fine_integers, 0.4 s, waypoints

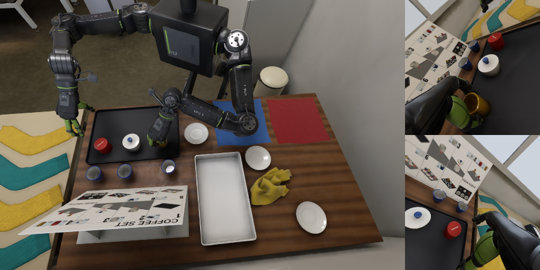R 541 -218 162, 1 1 -100, 97 26 1, 96, tips 15 -12 123, 24 105 125, 6 106 125, -10 40 66, -21 39 60. L 448 49 64, -1 1 -100, -97 26 1, 43, tips 16 -15 125, 24 -73 126, 7 -73 125, -10 -43 56, -22 -42 51. Base. Camera 690 359 802, -41 -18 -90, -42 91 1
54093,-21779,16216,19113,24913,153,9600,1524,-1237,12285,2388,10467,12468,613,10625,12537,-968,4034,6613,-2105,3872,5997,44826,4859,6412,19110,-24921,-160,4261,1559,-1506,12460,2397,-7262,12575,675,-7273,12535,-976,-4252,5602,-2196,-4168,5111,0,0,0

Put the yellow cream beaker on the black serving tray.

54096,-21770,16218,19049,24992,191,9600,1516,-1245,12281,2419,10527,12440,609,10646,12533,-971,4029,6544,-2081,3865,6002,44813,4884,6371,19110,-24918,-170,7155,1562,-388,12453,2408,-8915,12570,667,-8924,12524,-976,-4152,6002,-2096,-3868,5411,-25,-23,-1
